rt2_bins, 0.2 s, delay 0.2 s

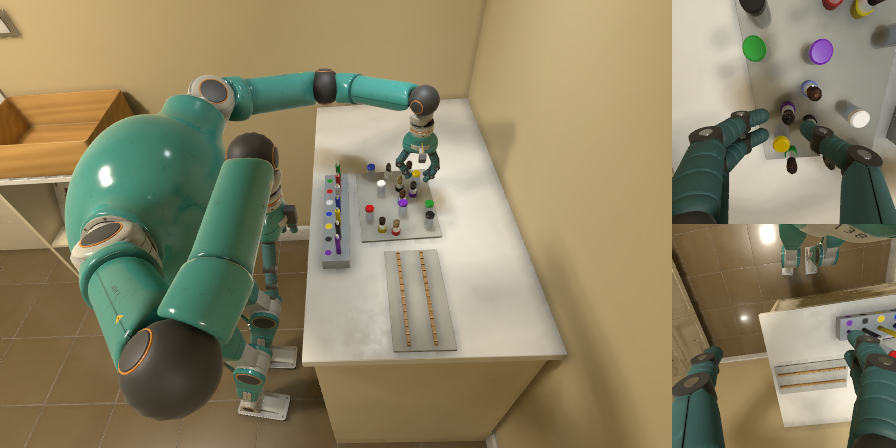R 278 -142 1078, 0 0 -100, 0 100 0, 126, tips 0 -75 146, 12 74 147, -12 74 147. L 555 292 898, 0 0 -100, -100 2 0, 32, tips 0 25 145, 12 -24 147, -12 -24 146. Base. Camera 468 -575 1670, -12 65 -75, 99 10 -7

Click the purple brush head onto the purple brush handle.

0 128 128 128 128 128 128 0 128 128 128 128 128 128 128 128 128 128 128 127 128 128 129 191 128 128 128 128 128 128 128 128 128 128 128 128
